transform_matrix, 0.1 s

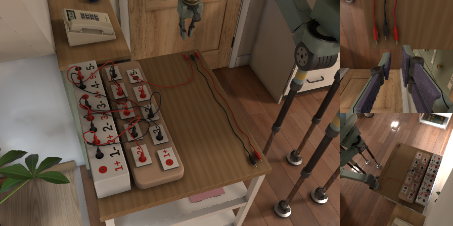R 603 -316 116, 1 -7 -100, 100 2 1, 18. Base. Camera 1041 749 920, -23 -62 -75, -95 30 4
matrix: -0.024 1.000 0.009 0.603 0.997 0.025 -0.069 -0.316 -0.070 0.008 -0.998 0.116; gripper: 0.018
base: 0.000 0.000 0.000

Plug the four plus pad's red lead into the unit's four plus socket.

matrix: -0.024 1.000 0.010 0.604 0.997 0.024 -0.067 -0.314 -0.067 0.009 -0.998 0.113
